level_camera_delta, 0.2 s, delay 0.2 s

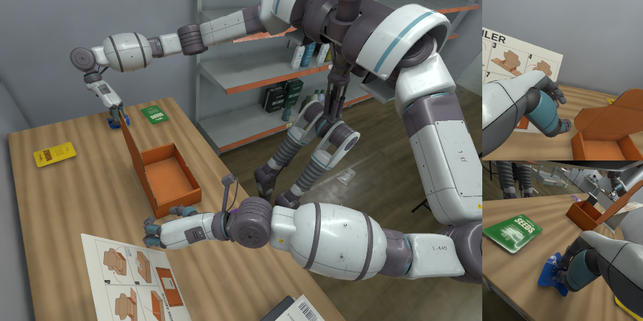R -438 761 880, 0 100 -1, 73 0 -69, 0, tips 23 49 150, 29 71 152, 6 65 153. L -114 601 333, -52 62 59, 74 -2 67, 39, tips 21 -28 153, 30 -88 154, 5 -88 154. Base. Camera 1562, 10 73 68, 99 -14 0

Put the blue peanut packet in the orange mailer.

R499468502501500500500t501517494i500486495m500490496 L499501500500500500500t500500500i500501500m500500500 B500500500
